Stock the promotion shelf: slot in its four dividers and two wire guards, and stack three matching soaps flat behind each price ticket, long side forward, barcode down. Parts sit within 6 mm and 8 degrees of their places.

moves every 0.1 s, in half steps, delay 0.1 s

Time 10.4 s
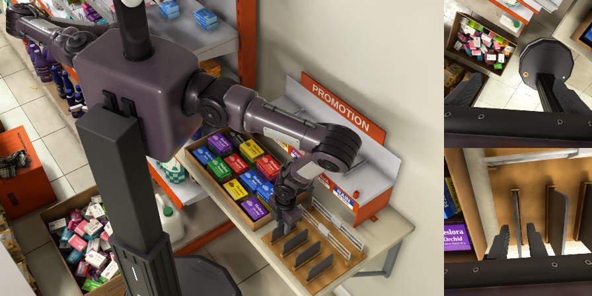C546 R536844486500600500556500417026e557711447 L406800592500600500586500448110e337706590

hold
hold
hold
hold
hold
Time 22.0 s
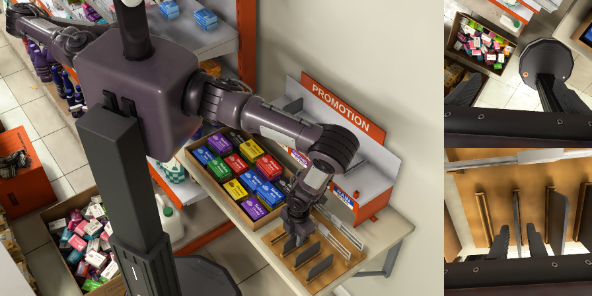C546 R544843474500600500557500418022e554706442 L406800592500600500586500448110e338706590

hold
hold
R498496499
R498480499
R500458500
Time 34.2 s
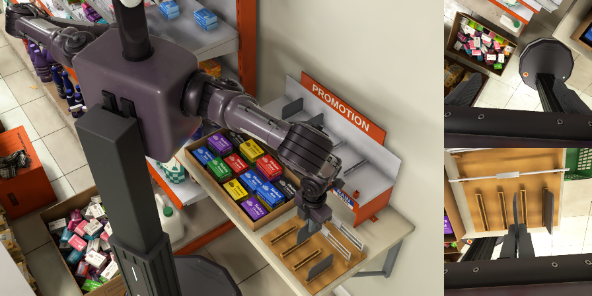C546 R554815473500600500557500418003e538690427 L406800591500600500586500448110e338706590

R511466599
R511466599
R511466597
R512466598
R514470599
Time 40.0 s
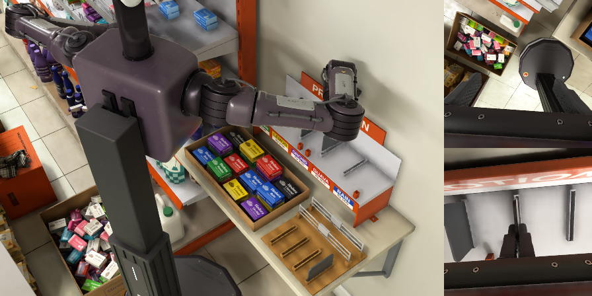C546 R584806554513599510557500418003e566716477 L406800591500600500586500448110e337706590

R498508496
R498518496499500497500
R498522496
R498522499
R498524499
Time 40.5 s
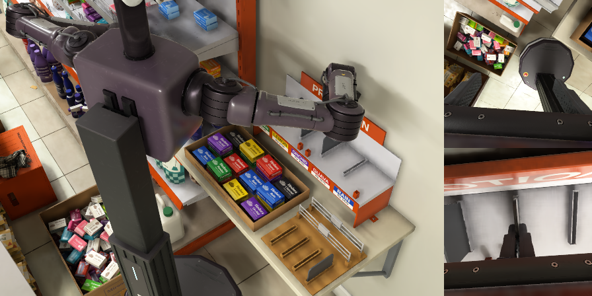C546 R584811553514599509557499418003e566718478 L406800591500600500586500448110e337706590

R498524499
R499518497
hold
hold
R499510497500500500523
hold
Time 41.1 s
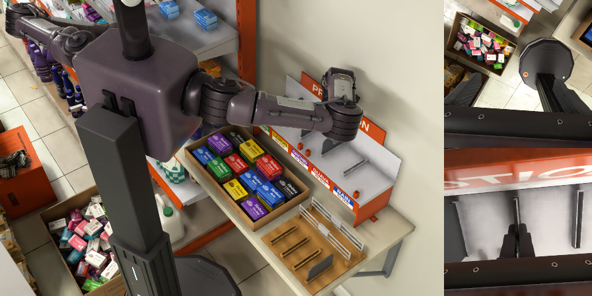C546 R584813554514599509557499418003e566719479 L406800592500600500586500448110e337706590

hold
hold
hold
hold
hold
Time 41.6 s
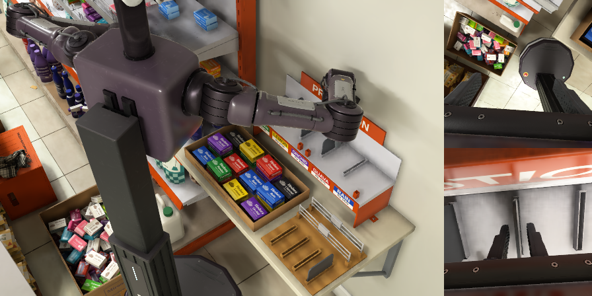C546 R584815554514599509557499418026e566719479 L407800592500600500586500448110e337706590

hold
R497482498
R498458499
R497438494
R494422483499500502500
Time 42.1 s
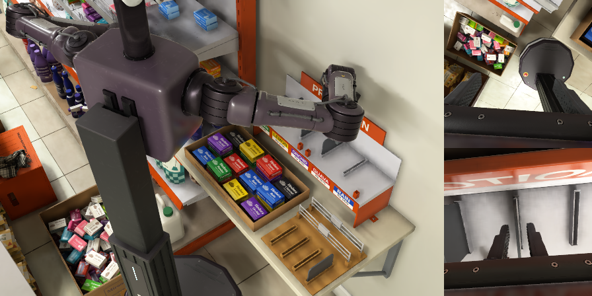C546 R584807553514599509557500418026e566716477 L406800592500600500586500448110e337706590

R489436456
R483470423498500503500
R477494401497500505500
R477500396
R477502396498500503500
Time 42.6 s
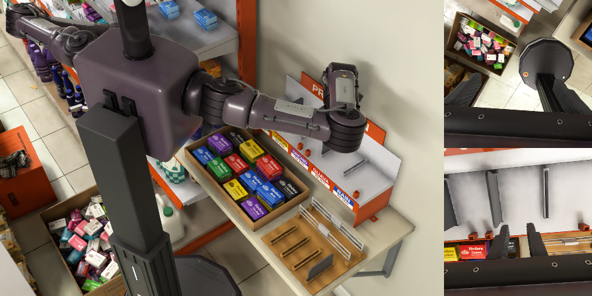C546 R579799533512599508557500418026e562710457 L406800591500600500586500448110e337706590

R476502398497500505500
R477504401497500505500
R477510401497500505500e459474432
R476520402
R477532405498500503500
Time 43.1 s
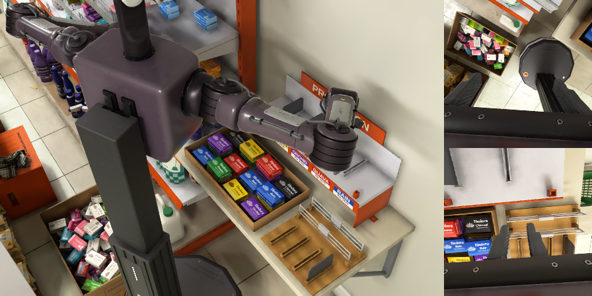C546 R573802505508600505557500418026e550701437 L406800592500600500586500448110e337706590

R478540404
R479542409498500503500
R479542409497500505500
R479544409e473482479
R479544409498500503500e474486480
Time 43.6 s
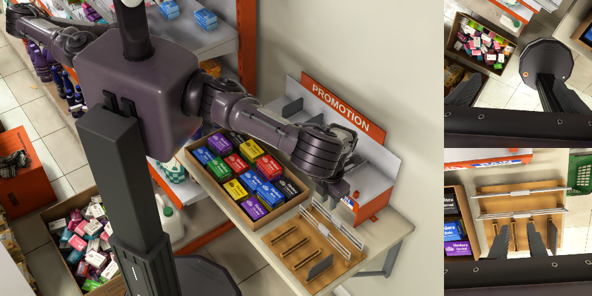C546 R567814480504600503557500418026e541693428 L406800592500600500586500448110e337706590

R477542408498500503500
R477542408496500502500
R479542409
R482536420499500502500
R485528438498500503500
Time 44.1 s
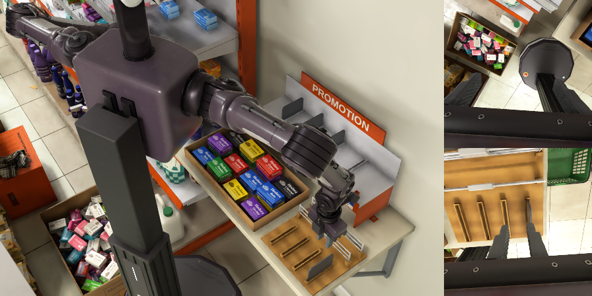C546 R562825455501600500557500418026e537690426 L406800591500600500586500448110e338706590

R490518462
R495506485
hold
R497498501
hold
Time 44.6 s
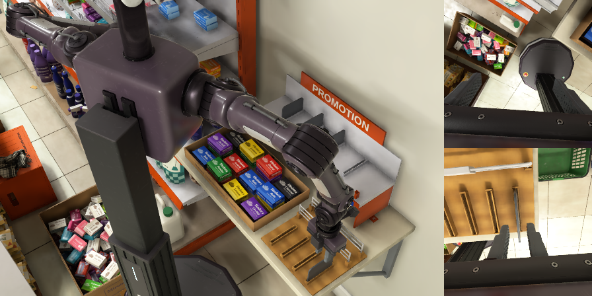C546 R561828450500600500557500418026e538690427 L406800592500600500586500448110e338706590

hold
R497518498
R497538498e522528513
R497550498e530536520
R498552499e538534529
R498546499e544528540
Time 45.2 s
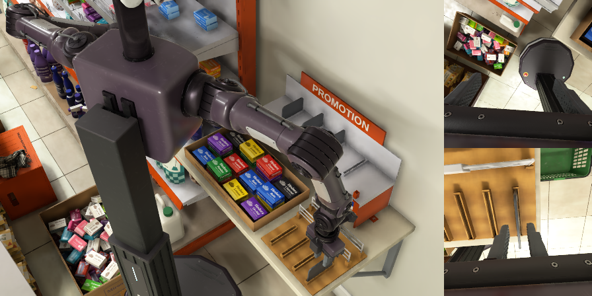C546 R561837450500600500557500418026e545697431 L406800591500600500586500448110e338706590

R498536499e538522538
R497520498
hold
hold
hold
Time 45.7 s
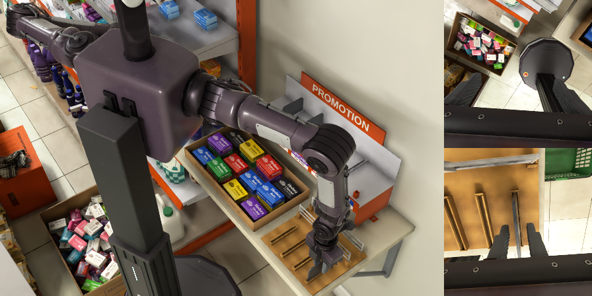C546 R561843450500600500557500418026e550700436 L406800592500600500586500448110e337706590

hold
R497498501
hold
hold
hold
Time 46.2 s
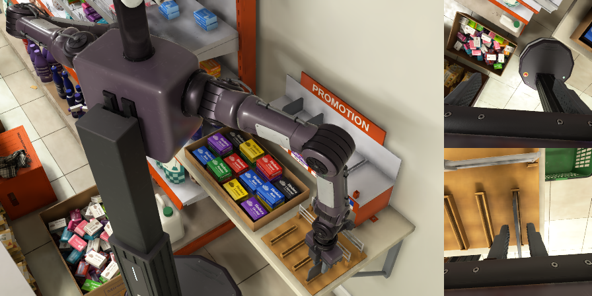C546 R561843450500600500557500418026e550700436 L406800592500600500586500448110e338706590

R497498498500500500474
hold
hold
hold
hold
hold
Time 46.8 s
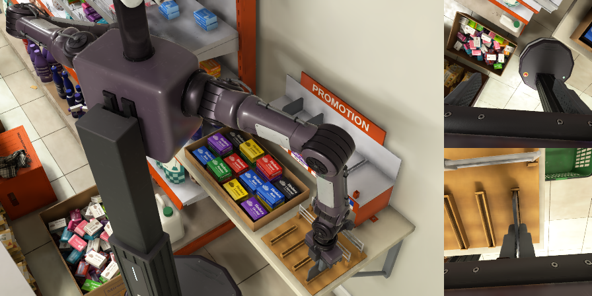C546 R560843450500600500557500418003e550700436 L406800591500600500586500448110e337706590

R498488499
R498468499
R498442499
R496418500
R498406511
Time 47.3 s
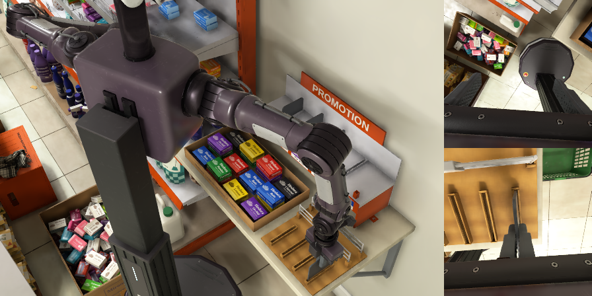C546 R561834450500600500557500418003e542691430 L407800591500600500586500448110e337706590

R506406529e449452472
R512418555e466472483
R520438581e495496497
R523454595e518516508
R525460600
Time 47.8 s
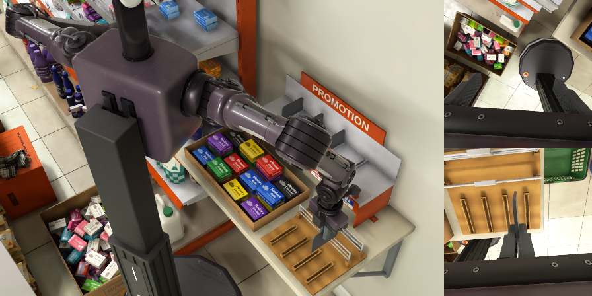C546 R564812464500600500557499418003e536686427 L406800591500600500586500448110e338706590

R525462600
R523462599
R526464599
R533472598
R541480596
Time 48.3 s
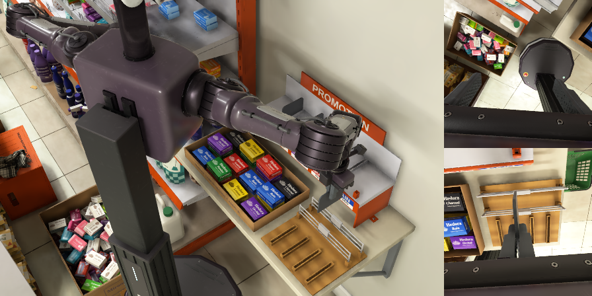C546 R572802492500600500557500418003e549696436 L406800591500600500586500448110e337706590

R548488596
R552494593
R555498592
R550500580
R538500562
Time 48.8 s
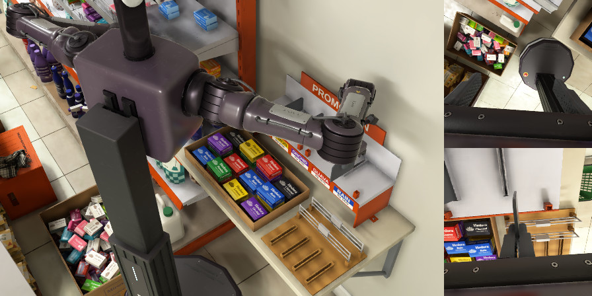C546 R586800519499600500557500418003e561710456 L407800592500600500586500448110e337706590

R522498538
R508496514
hold
hold
hold
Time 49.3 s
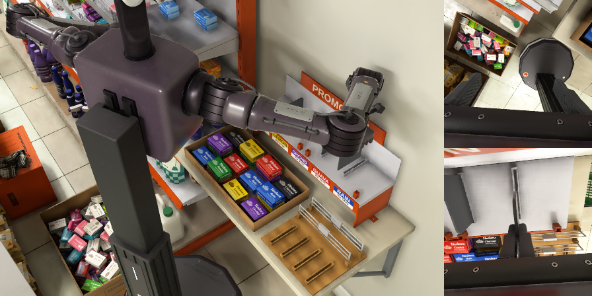C546 R591800526500600500557500418003e563713461 L406800591500600500586500448110e337706590

hold
R515506511
R529514522
R531520523e508512537
R525522517
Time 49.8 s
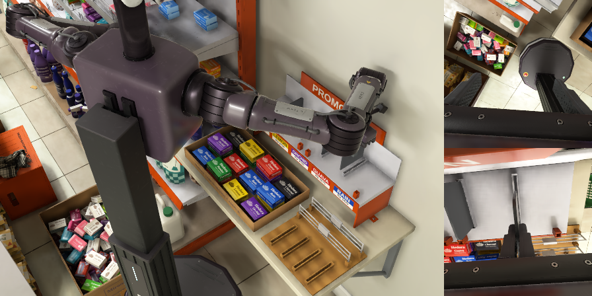C546 R595803529500600500557500418003e564715466 L406800591500600500586500448110e337706590

R515522511
R502522501
R497520498
R497520498503500499500
R498524499
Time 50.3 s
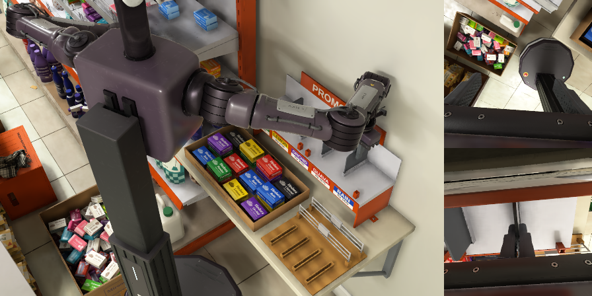C546 R598810531500600500557500418003e565717469 L406800591500600500586500448110e337706590

R498526499
R497520501
hold
hold
R498508499500500500523
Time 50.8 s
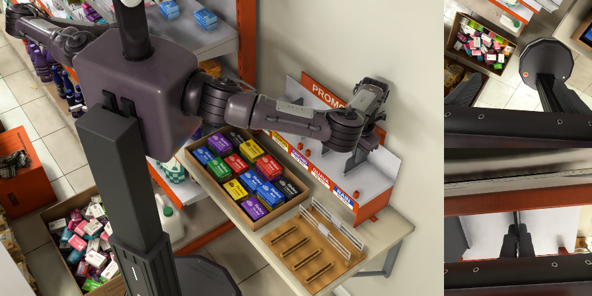C546 R598813531501600500557500418003e565718470 L406800591500600500586500448110e337706590

hold
hold
hold
hold
hold
R495492497
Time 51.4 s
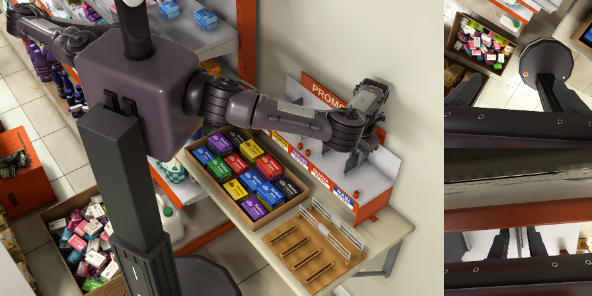C546 R598814531500600500557500418026e565719470 L407800592500600500586500448110e337706590

R495470497
R497446498500498500500
R495432493500492500500
R489430484500484500500
R479456472500476500500
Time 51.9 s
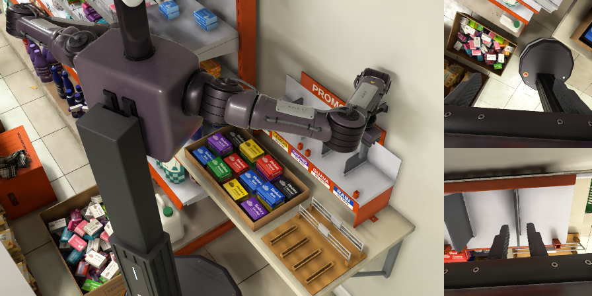C546 R597801529500600500562500421026e564714465 L406800592500600500586500448110e337706590

R476486463500468500500
R474500457499464502500
R475500460499464502500
R474500462500464500500
R472500461500464500500
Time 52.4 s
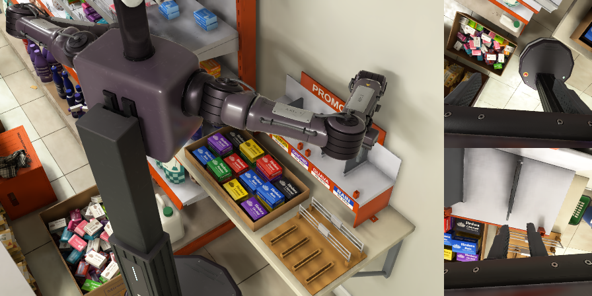C546 R590799518500600500584500446026e561709454 L406800591500600500586500448110e337706590

R473498459500464500500
R473498459500464500500
R475500460500466500500
R475500460500466500500
R475500460500464500500
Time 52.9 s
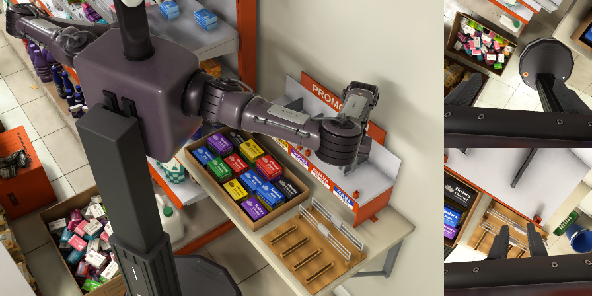C546 R584799507500600500597500477026e556703445 L406800591500600500586500448110e337706590

R475500460502464501500
R473502459502464501500
R473506459500464500500e478486471
R474512462500466500500
R474520462500466500500
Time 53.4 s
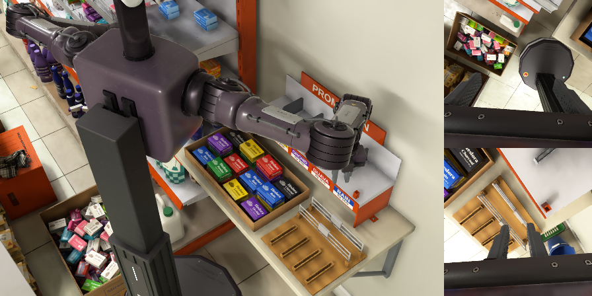C546 R577801497500600501599500512026e550698437 L406800591500600500586500448110e337706590

R473528459500464500500
R475534460500464500500
R475538460500464500500
R475544460501466498500
R476560463501468498500
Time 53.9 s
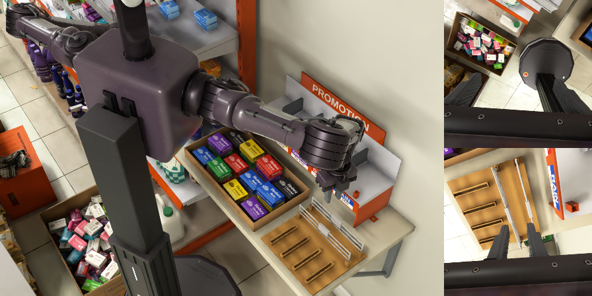C546 R570811486500600501589500545026e547693434 L406800592500600500586500448110e337706590

R480572467500472500500
R488568481500482500500
R495554493
R497528498
hold
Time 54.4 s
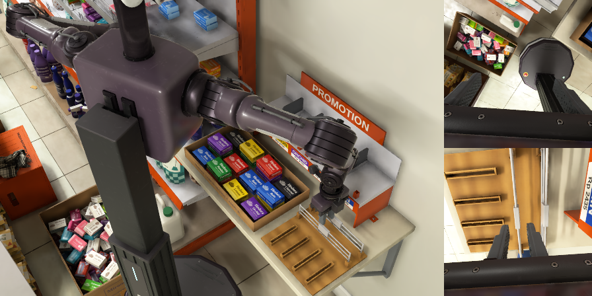C546 R568827481500600500582500557026e551698438 L407800592500600500586500448110e337706590

hold
hold
hold
R498518499
R498538499
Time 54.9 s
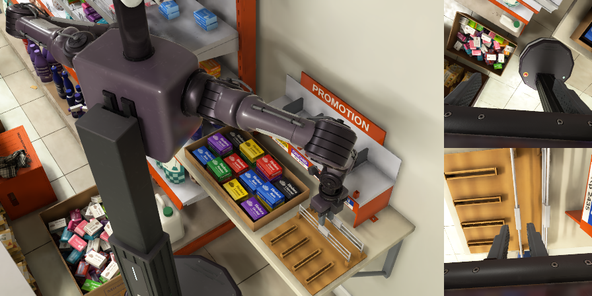C546 R567829481500600500582500557026e552698439 L406800591500600500586500448110e337706590

R498550499
R498552499
R498546499
R497536498
R497518498
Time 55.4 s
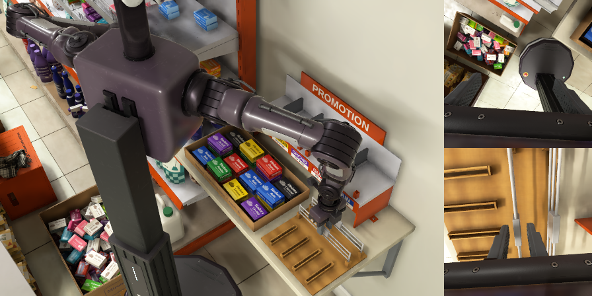C546 R567842481500600500582500557026e556706445 L406800592500600500586500448110e337706590

R498504499
hold
R498498499
R498498499498500499474
hold
hold
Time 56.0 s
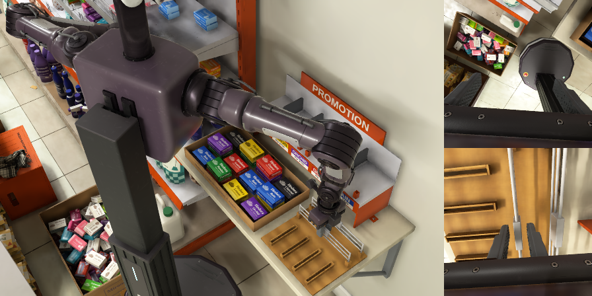C546 R567842481500600500582500557026e557707446 L406800591500600500586500448110e337706590

hold
hold
hold
R498494499
R498478499
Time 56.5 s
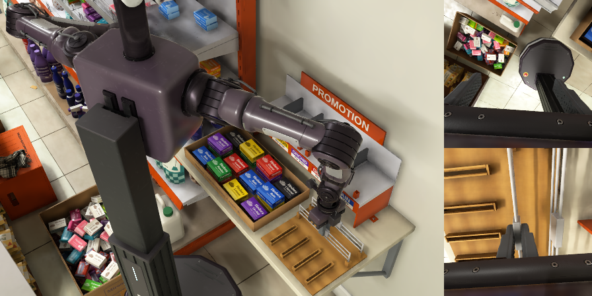C546 R567842481500600500582500557009e557707446 L406800591500600500586500448110e337706590

R498458499
R497440501
R497426501
R496412500e464456458
R496402502
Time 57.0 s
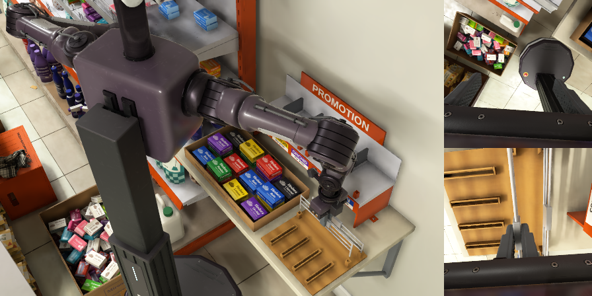C546 R567825481500600500582500557009e550697437 L406800591500600500586500448110e337706590

R491402516
R484412535
R477442563
R470472587
R467486599
